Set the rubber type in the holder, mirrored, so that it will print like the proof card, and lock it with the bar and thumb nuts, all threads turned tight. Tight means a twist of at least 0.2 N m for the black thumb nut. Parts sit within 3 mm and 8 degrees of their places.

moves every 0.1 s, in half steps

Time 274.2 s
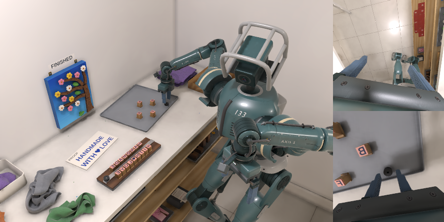C536 R492775653500600500552500586039e562693658 L551695418500600500450500586110e623656426

R498514498
R498528496
R500532496
R500528500
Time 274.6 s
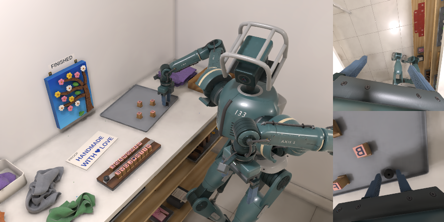C536 R492779652500600500551500586039e560694659 L551695418500600500450500586110e623656426

R500520500
R500512500
R500508500
R500504500
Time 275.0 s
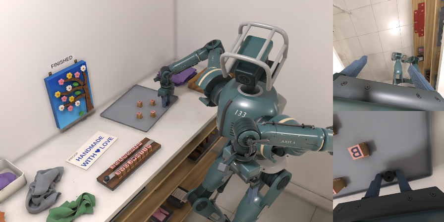C536 R492782652500600500552500586039e559694659 L551695418500600500450500586110e623656426

hold
hold
R500500500
R502498500500500500474
hold
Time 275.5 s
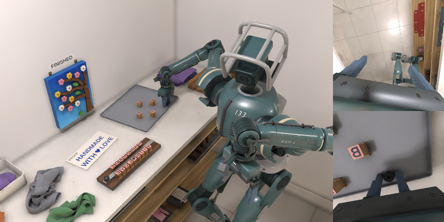C536 R492782652500600500552500586034e559694659 L551695418500600500450500586110e623656426

hold
hold
R500496500
R500482500
